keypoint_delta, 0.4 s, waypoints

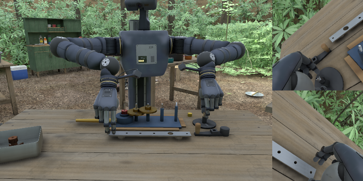R -87 315 652, 0 100 0, -4 0 -100, 39, tips 15 20 124, 24 74 125, 6 74 126, -10 41 66, -22 39 59. L 272 309 759, 0 100 0, 4 0 100, 18, tips 15 -24 125, 15 -71 126, 6 -43 74, -10 -40 66, -22 -39 60. Base. Camera 360, 0 27 96, 100 1 0

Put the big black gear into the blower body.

R500500500500500496500500505t500500501i500500500m500500500l500500500 L499517500499501485500501514t500490500i500510500m500500500r500500500l500500500 B500500500
